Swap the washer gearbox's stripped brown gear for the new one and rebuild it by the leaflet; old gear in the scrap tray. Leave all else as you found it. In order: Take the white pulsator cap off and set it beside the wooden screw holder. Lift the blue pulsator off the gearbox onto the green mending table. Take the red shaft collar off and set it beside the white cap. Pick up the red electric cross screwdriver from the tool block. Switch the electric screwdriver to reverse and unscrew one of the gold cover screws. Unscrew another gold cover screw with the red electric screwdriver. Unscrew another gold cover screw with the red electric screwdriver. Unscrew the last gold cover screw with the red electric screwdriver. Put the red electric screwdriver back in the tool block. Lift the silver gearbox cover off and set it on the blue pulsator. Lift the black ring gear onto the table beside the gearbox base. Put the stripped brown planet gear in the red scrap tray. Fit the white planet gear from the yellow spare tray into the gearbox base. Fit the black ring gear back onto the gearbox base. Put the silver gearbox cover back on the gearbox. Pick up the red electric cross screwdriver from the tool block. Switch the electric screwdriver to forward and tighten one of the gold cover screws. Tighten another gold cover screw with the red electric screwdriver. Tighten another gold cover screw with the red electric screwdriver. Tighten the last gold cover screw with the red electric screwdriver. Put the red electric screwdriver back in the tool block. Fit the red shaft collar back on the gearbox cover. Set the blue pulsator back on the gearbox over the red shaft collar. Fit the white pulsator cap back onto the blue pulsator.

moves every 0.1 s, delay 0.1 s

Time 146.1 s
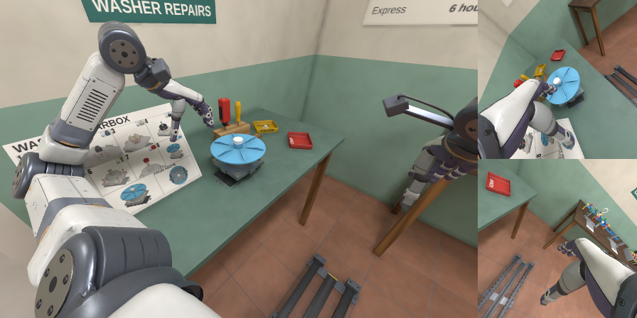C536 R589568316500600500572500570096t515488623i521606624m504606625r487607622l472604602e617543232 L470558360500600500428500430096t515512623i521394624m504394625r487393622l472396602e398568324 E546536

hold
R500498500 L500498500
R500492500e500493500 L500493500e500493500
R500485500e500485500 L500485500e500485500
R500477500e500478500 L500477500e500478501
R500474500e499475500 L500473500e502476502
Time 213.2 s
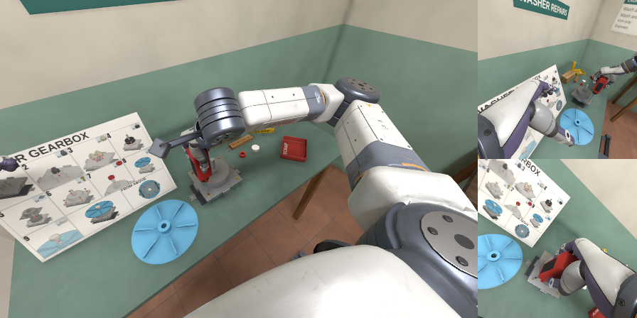C548 R474594328499600499438500579036t515521624i521571625m505572625r488569622l472568609e565559344 L389569292574568503497507400096t515512623i521394624m504394625r487393622l472396602e367571193 E472548

R501502500
R500499500
R500497500
R500495500
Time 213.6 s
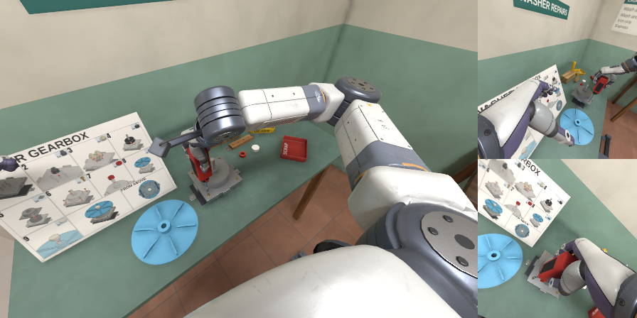C548 R474593328500600498438501579036t515521624i521571625m505572625r488569622l472568609e565559344 L389569292574568502497507400096t515512623i521394624m504394625r487393622l472396602e367571192 E472548

R500493500
R500492500
R500492500
R500493500
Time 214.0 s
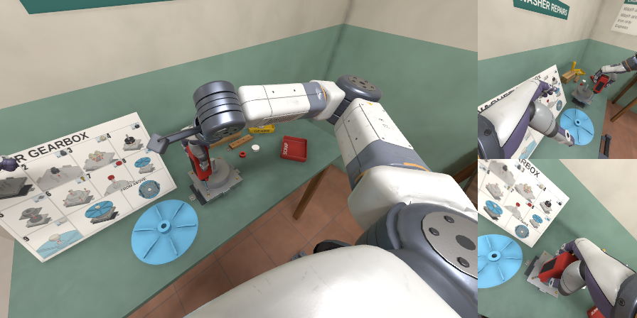C548 R474591328500600498438501579036t515521624i521571625m505572625r488569622l472568609e564558344 L389569292574568502497507400096t515512623i521394624m504394625r487393622l472396602e367571192 E472548

R501493500
R508492502
R519491506
R534493513
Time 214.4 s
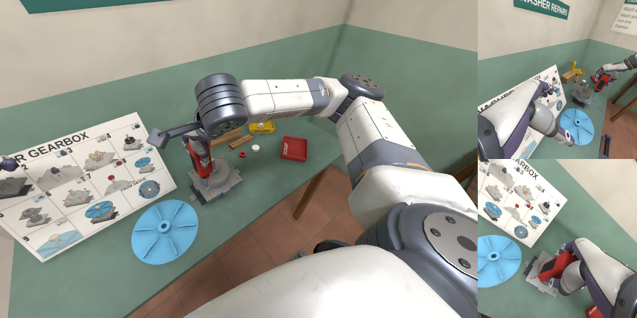C548 R476589329500600498438501579036t515521624i521571625m505572625r488569622l472568609e566557344 L389569292574568502497507400096t515512623i521394624m504394625r487393622l472396602e367571192 E472548

R545496521t503533490i499481495r501494498
R548499532
R542501538
R528507533
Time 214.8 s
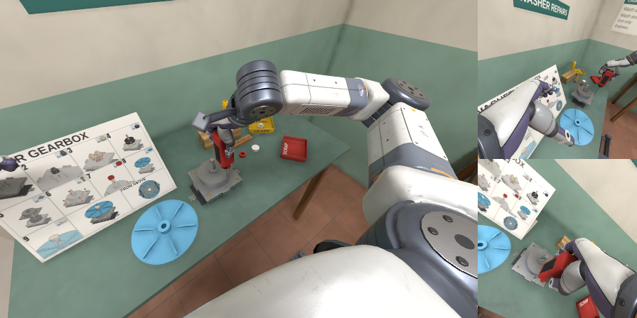C548 R492587338500600498438501579036t515520624i521571625m505572625r488569621l472568609e584557337 L389569292574568503497507400096t515512623i521394624m504394625r487393622l472396602e366571192 E472548

R516513522
R506512510
R502505503500500500500
hold
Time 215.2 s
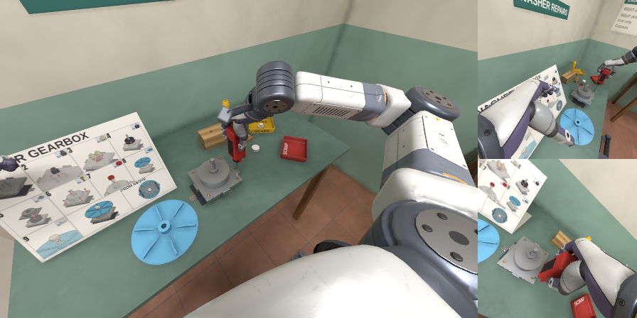C548 R498592346500600498438501578036t516520624i521571625m505572625r488569621l472568609e596559331 L389569292574568502497507400096t515512623i521394624m504394625r487393622l472396602e367571192 E472548

hold
R500499500
hold
R500500500
R500501500
R500504500
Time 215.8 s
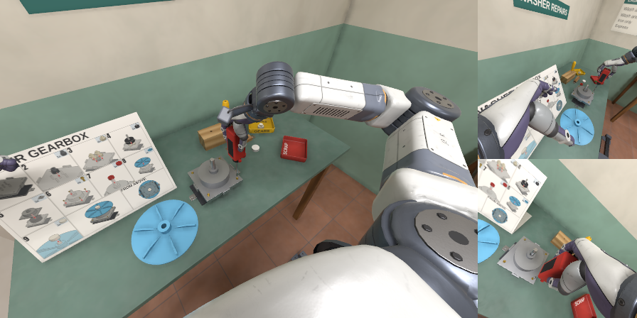C548 R498592346499600498438501578036t516520624i521571625m505572625r488569621l472568609e596559331 L389569292574568502497507400096t515512623i521394624m504394625r487393622l472396602e367571192 E472548

R500507500
R500506499e503499499
R500504499
hold
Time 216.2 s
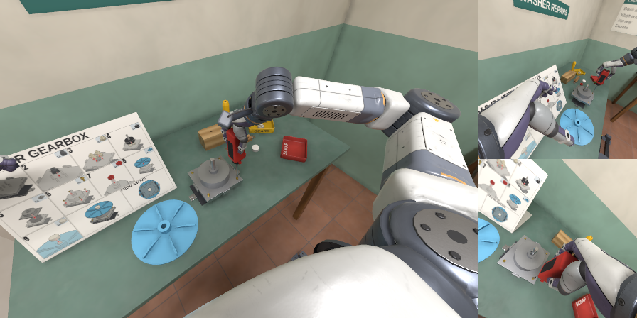C548 R498594346500600498438501578036t516520624i521571625m505572625r488569621l472568609e596560331 L389569292574568502497507400096t515512623i521394624m504394625r487393622l472396602e367571192 E472548

hold
hold
R500502500
R500506500
R500509500
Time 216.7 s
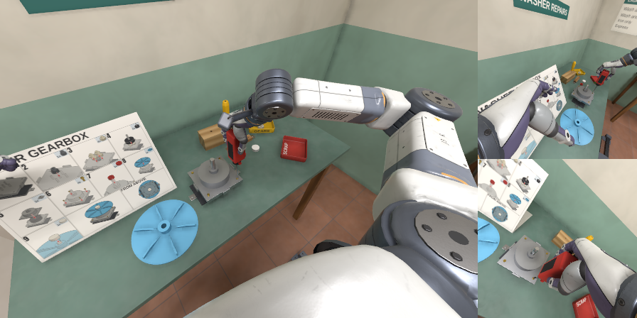C548 R498595346499600498438501578036t516520624i521571625m505572625r488569621l472568609e596559331 L389569292574568502497507400096t515512623i521394624m504394625r487393622l472396602e367571192 E472548

R501509500
hold
R501507500
Rt500533489r501496499
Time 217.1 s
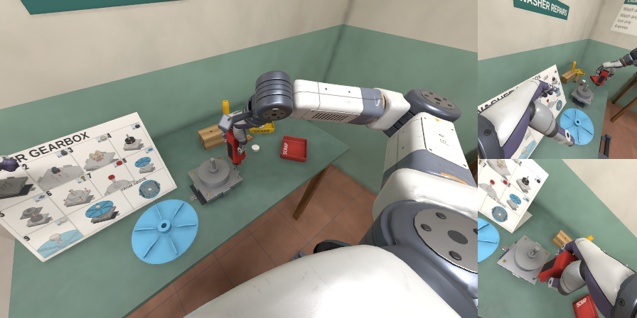C548 R498595346499600499438500578036t516521624i521571625m505571625r488568621l472568609e596560331 L389569292574568503497507400096t515512623i521394624m504394625r487393622l472396602e367571193 E472548

hold
R501506500
hold
hold
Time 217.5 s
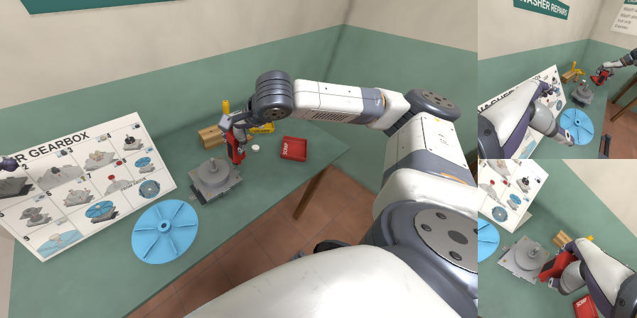C548 R498595346499600499438501578036t516521624i521571625m505571625r488569621l472568609e596560331 L389569292574568503497507400096t515512623i521394624m504394625r487393622l472396602e367571193 E472548

hold
hold
hold
hold
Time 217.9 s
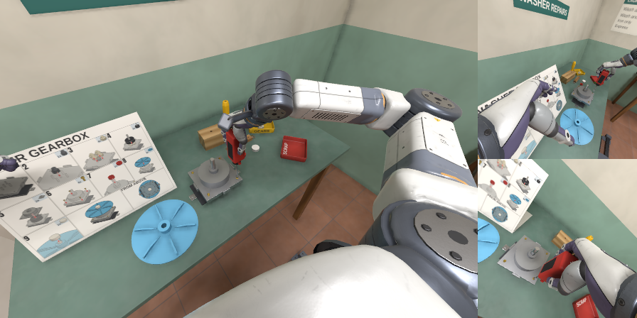C548 R498595346499600499438500578036t516521624i521571625m505571625r488569621l472568609e596560331 L389569292574568503497507400096t515512623i521394624m504394625r487393622l472396602e367571193 E472548

hold
hold
hold
hold
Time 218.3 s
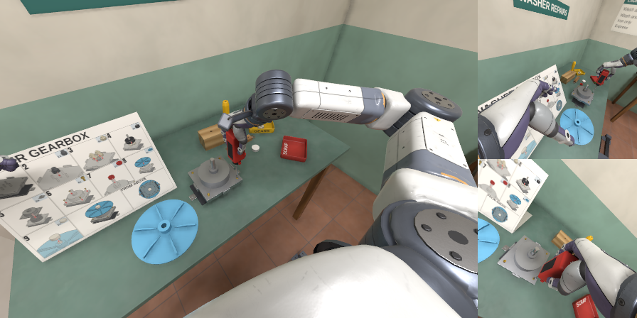C548 R498595346499600499438500578036t516521624i521571625m505571625r488569621l472568609e596560331 L389569292574568503497507400096t515512623i521394624m504394625r487393622l472396602e367571193 E472548

R501507501
hold
R501507501
R501506500
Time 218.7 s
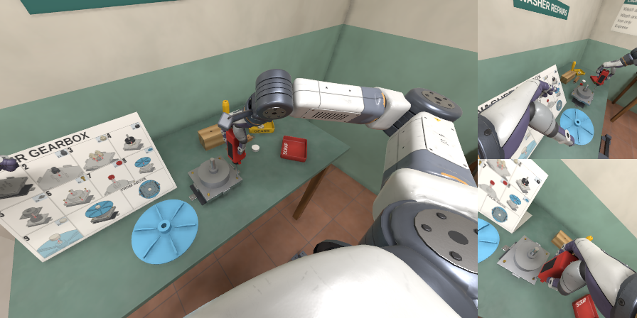C548 R498594346499600499438500578036t516521624i521571625m505571625r488569621l472568609e596560331 L389569292574568503497507400096t515512623i521394624m504394625r487393622l472396602e367571193 E472548

hold
hold
hold
Rt499533489r500496499
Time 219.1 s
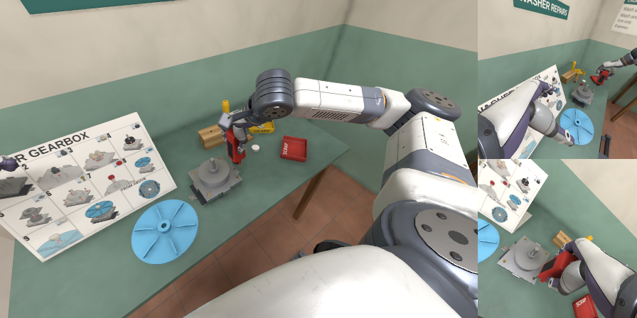C548 R498594346499600499438501578036t516521624i521571625m505571625r488569621l472568609e596559331 L389569292574568503497507400096t515512623i521394624m504394625r487393622l472396602e367571193 E472548

hold
hold
hold
hold
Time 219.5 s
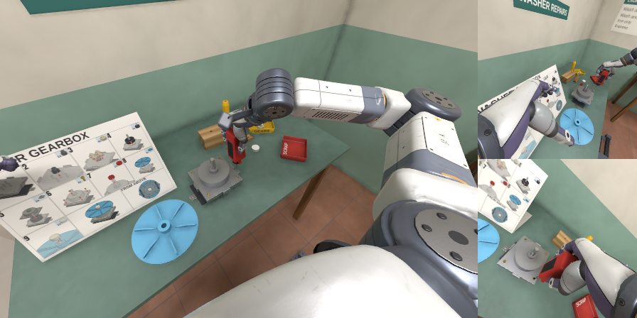C548 R498594346499600499438500578036t515521624i521571625m505572625r488569621l472568609e596559331 L389569292574568503497507400096t515512623i521394624m504394625r487393622l472396602e367571193 E472548

hold
hold
hold
hold
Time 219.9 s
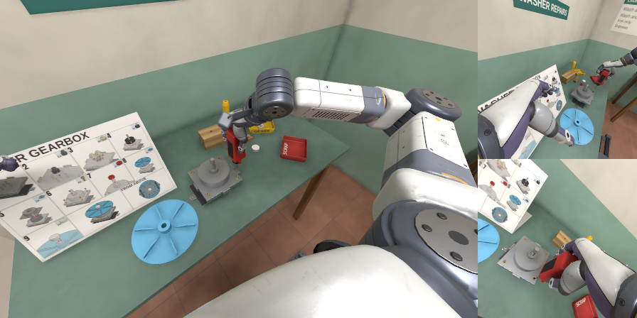C548 R498594346499600499438500578036t515521624i521571625m505572625r488569621l472568609e596559331 L389569292574568503497507400096t515512623i521394624m504394625r487393622l472396602e367571193 E472548

R501507501
hold
R501507501
R500506500
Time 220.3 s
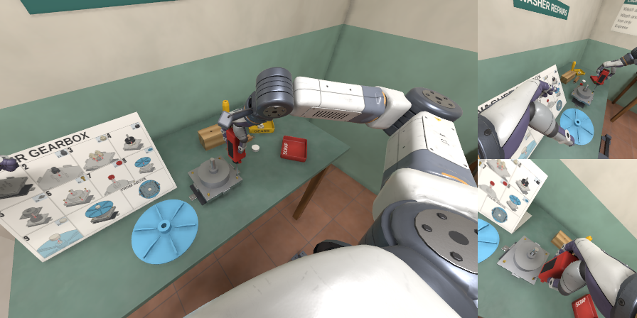C548 R498594346499600499438500578036t515521624i521571625m505572625r488569621l472568609e596559331 L389569292574568503497507400096t515512623i521394624m504394625r487393622l472396602e367571193 E472548

hold
hold
R501507500
hold
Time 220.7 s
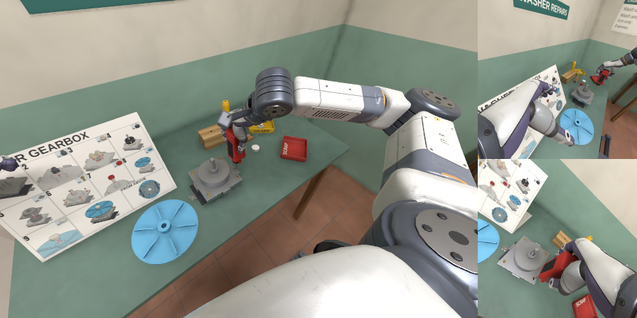C548 R498594346499600499438501578036t515521624i521571625m505572625r488569621l472568609e596559331 L389569292574568503497507400096t515512623i521394624m504394625r487393622l472396602e367571193 E472548

R501506500
hold
hold
hold
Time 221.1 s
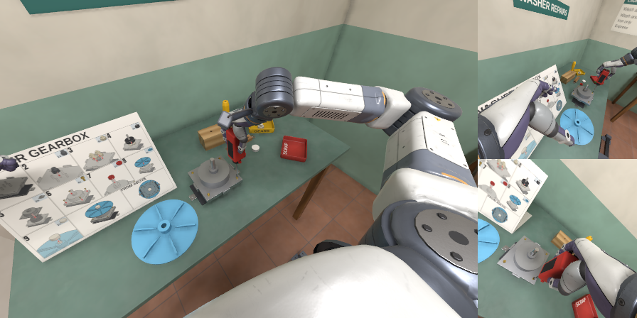C548 R498594346499600499438501578036t515521624i521571625m505572625r488569621l472568609e596559331 L389569292574568503497507400096t515512623i521394624m504394625r487393622l472396602e367571193 E472548

hold
Rt502533489m500490497r501496499
hold
hold
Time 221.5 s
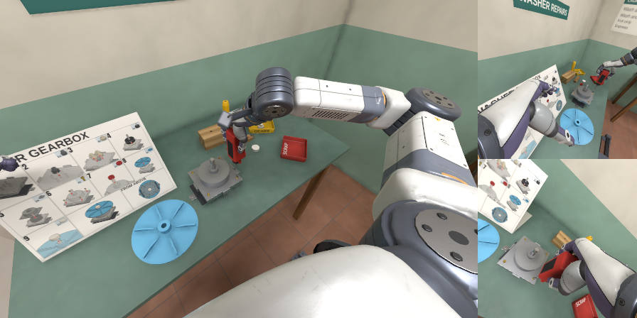C548 R498594346499600499438501578036t515521624i521571625m505572625r488569621l472568609e596559331 L389569292574568503497507400096t515512623i521394624m504394625r487393622l472396602e367571193 E472548

hold
hold
R501507500
hold
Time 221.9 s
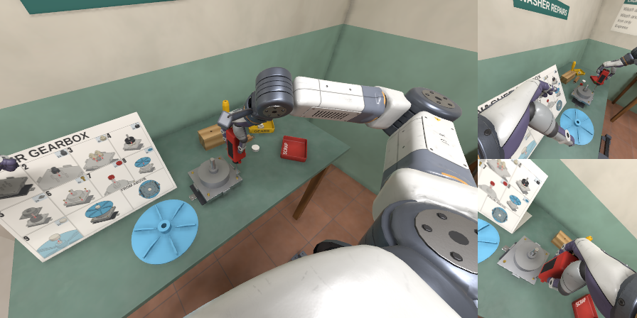C548 R498594346499600499438501578036t515521624i521571625m504572625r488569621l472568609e596559331 L389569292574568503497507400096t515512623i521394624m504394625r487393622l472396602e367571193 E472548

hold
hold
hold
hold
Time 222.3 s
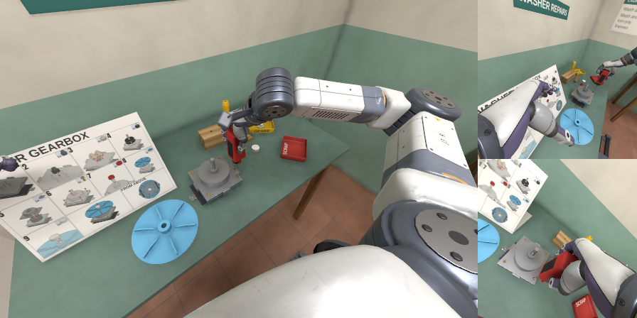C548 R498594346499600499438500578036t515521624i521571625m504572625r488569621l472568609e596559331 L389569292574568503497507400096t515512623i521394624m504394625r487393622l472396602e367571193 E472548

hold
hold
hold
R501504501
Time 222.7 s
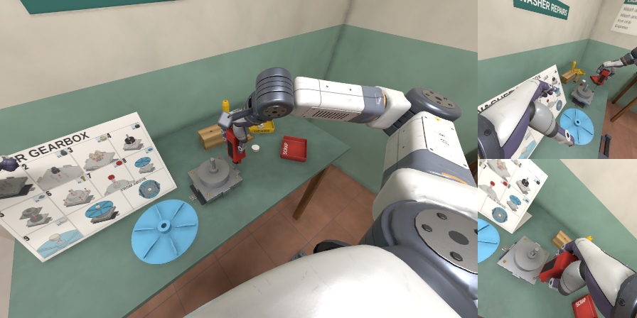C548 R498594346499600499438500578036t515521624i521571625m504572625r488569621l472568609e596559331 L389569292574568503497507400096t515512623i521394624m504394625r487393622l472396602e367571193 E472548

R501502501
R501499500
R500497500
R500495499
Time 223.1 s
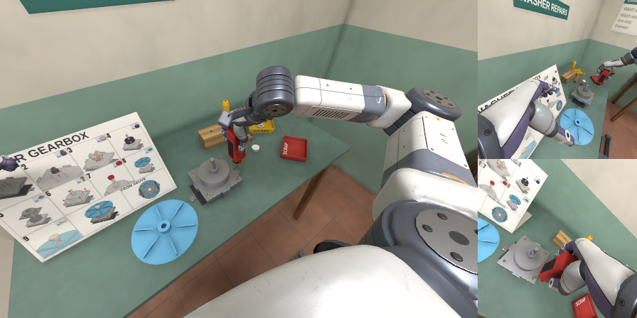C548 R498593346500600498438501578036t515521624i521571625m504572625r488569621l472568609e596559331 L389569292574568502497507400096t515512623i521394624m504394625r487393622l472396602e367571192 E472548

R500493500
R500492500
R500492500
R500492500
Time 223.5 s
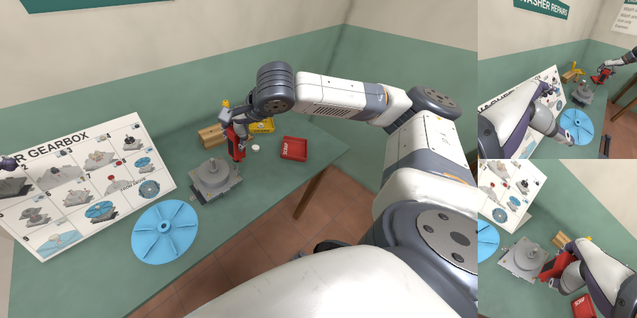C548 R498591346499600498438501578036t515521624i521571625m504572625r488569621l472568609e596559331 L389569292574568502497507400096t515512623i521394624m504394625r487393622l472396602e367571192 E472548

R499492501
R497491508
R493491518
R486493533
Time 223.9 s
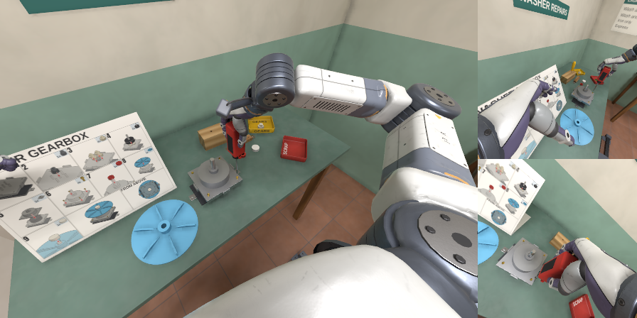C548 R497588348500600498438501578036t515521624i521571625m504572625r488569621l472568609e595558332 L389569292574568502497507400096t515512623i521394624m504394625r487393622l472396602e367571193 E472548

R478497544
R468499546500500501500
R462501541e463501518
R467507529
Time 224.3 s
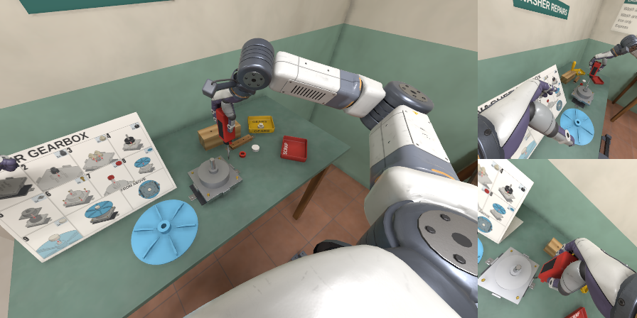C548 R488587363499600497438502578036t515521624i521571625m504572625r488569621l472568609e586559336 L389569292574568502497507400096t515512623i521394624m504394625r487393622l472396602e366571192 E472548

R478513516
R490513506500500500500
hold
hold
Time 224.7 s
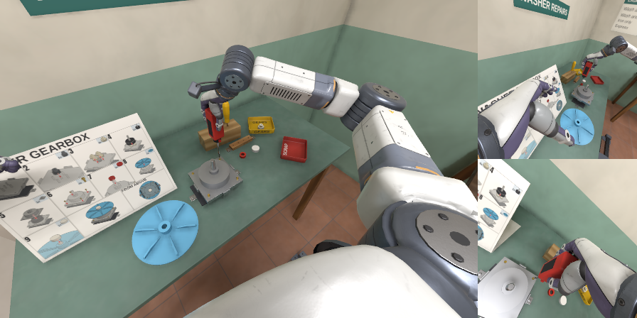C548 R480592370499600497438502578036t515521624i521571625m504572625r488569621l472568609e577561340 L389570292574568502497507400096t515512623i521394624m504394625r487393622l472396602e367571192 E472548

hold
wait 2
R500500500
R500501501
R500504501
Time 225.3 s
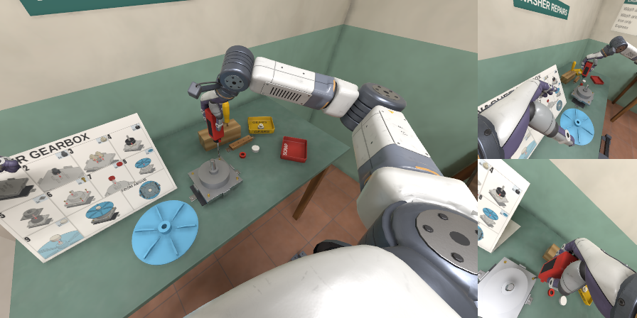C548 R480593370499600497438502578036t515521624i521571625m504572625r488569621l472568609e577561340 L389570292574568502497507400096t515512623i521394624m504394625r487393622l472396602e367571192 E472548

R500507500t503534489
R500507499
R500505499
hold
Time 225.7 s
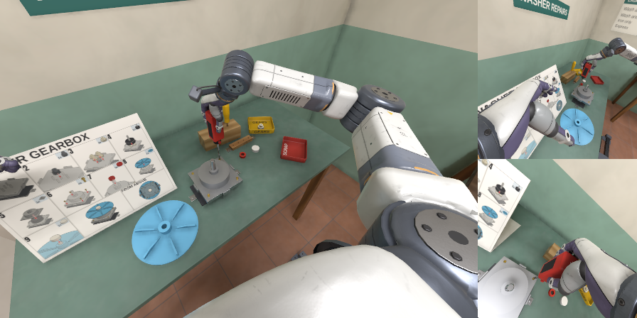C548 R480595370499600497438502578036t515521624i521572625m504572625r488569621l472568609e577562340 L389570292574568502497507400096t515512623i521394624m504394625r487393622l472396602e367571192 E472548

hold
hold
hold
hold
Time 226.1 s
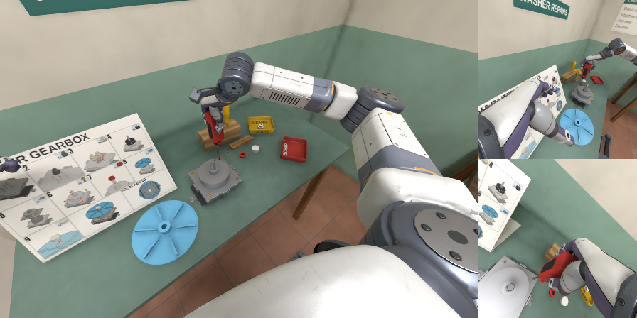C548 R480596370499600497438502578036t516521624i521572625m504572625r488569621l472568609e577563340 L389570292574568502497507400096t515512623i521394624m504394625r487393622l472396602e367571192 E472548

R500501500
R500505500
R501508500
R501509500
hold
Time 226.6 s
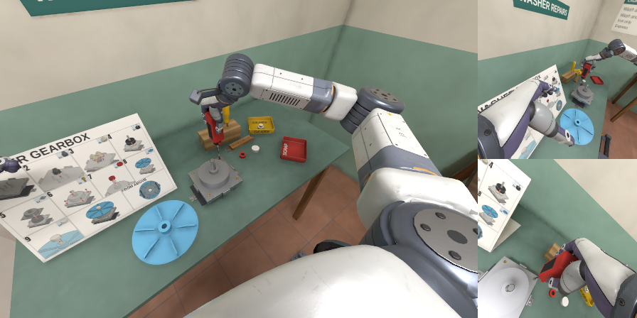C548 R480596370498600498438501578036t516521624i521572625m504572625r488569621l472568609e577563341 L389570292574568503497507400096t515512623i521394624m504394625r487393622l472396602e367571193 E472548

hold
hold
hold
R501508500
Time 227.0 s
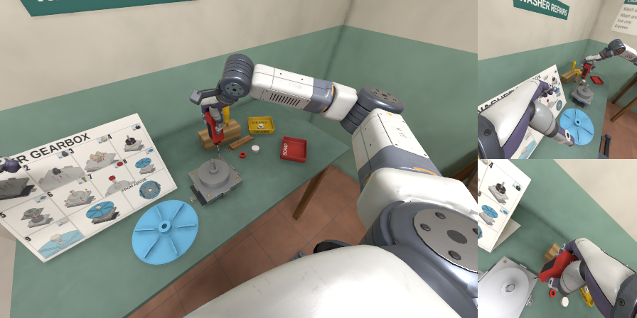C548 R480596370498600498438501578036t516521624i521572625m504571625r488569621l472568609e577563341 L389570292574568503497507400096t515512623i521394624m504394625r487393622l472396602e367571193 E472548

hold
hold
R501508501
hold
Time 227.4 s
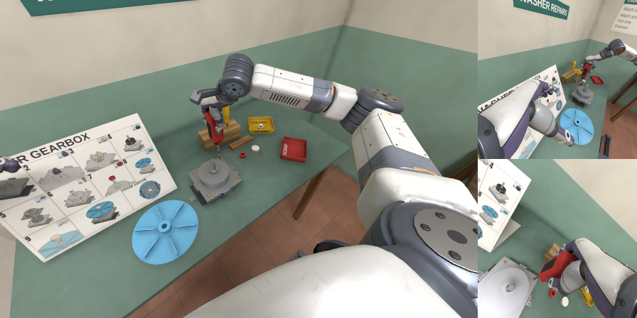C548 R480596370498600498438501578036t516521624i521572625m504571625r488569621l472568609e577563341 L389570292574568503497507400096t515512623i521394624m504394625r487393622l472396602e367571193 E472548

R501508501t501533489r501497500
hold
hold
hold
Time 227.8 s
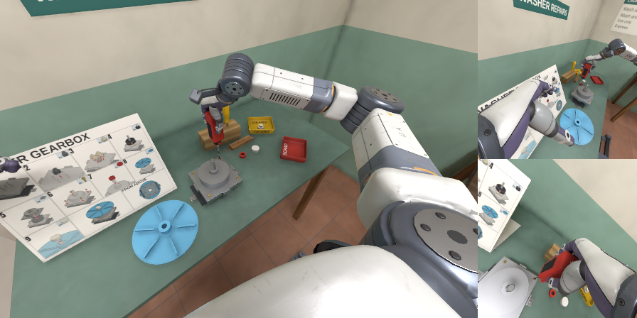C548 R480596370498600498438501578036t516521624i521572625m504571625r488569621l472568609e577563341 L389570292574568503497507400096t515512623i521394624m504394625r487393622l472396602e367571193 E472548

hold
hold
hold
hold
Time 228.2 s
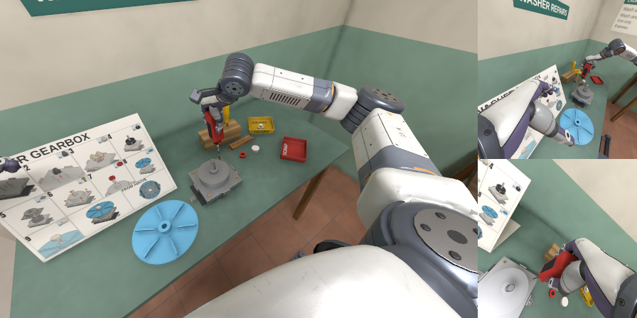C548 R480595371498600498438500578036t516521624i521572625m504572625r488569621l472568609e577563341 L389570292574568503497507400096t515512623i521394624m504394625r487393622l472396602e367571193 E472548

hold
R501509501
R501508501
hold
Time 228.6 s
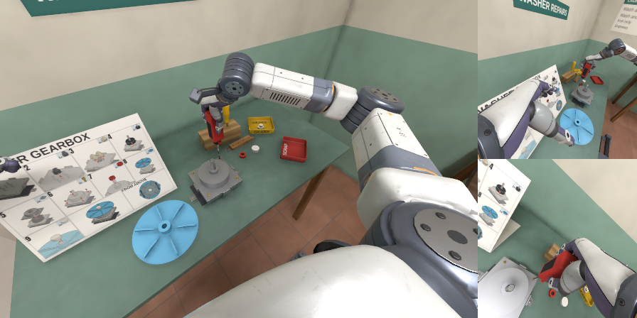C548 R480595371498600498438500578036t516521624i521572625m504572625r488569621l472568609e577563341 L389570292574568503497507400096t515512623i521394624m504394625r487393622l472396602e367571193 E472548

hold
hold
R501508500
Rt500533489r500496499
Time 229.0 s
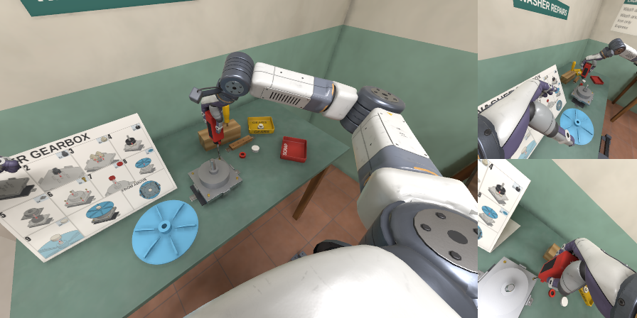C548 R480595371498600498438500578036t516521624i521572625m504572625r488569621l472568609e577563341 L389570292574568503497507400096t515512623i521394624m504394625r487393622l472396602e367571193 E472548

hold
R500508501
hold
hold
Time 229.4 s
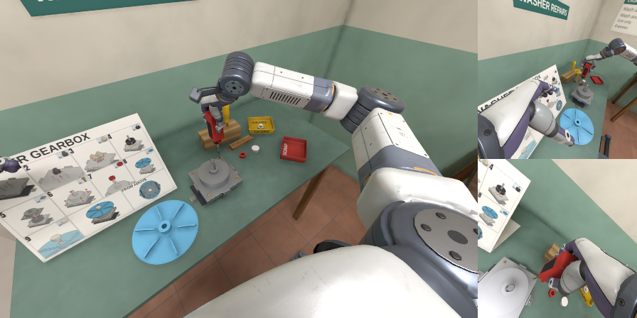C548 R480595370498600498438501578036t516521624i521572625m504572625r488569621l472568609e577563341 L389570292574568503497507400096t515512623i521394624m504394625r487393622l472396602e367571193 E472548

R501508501
hold
R501508501
hold
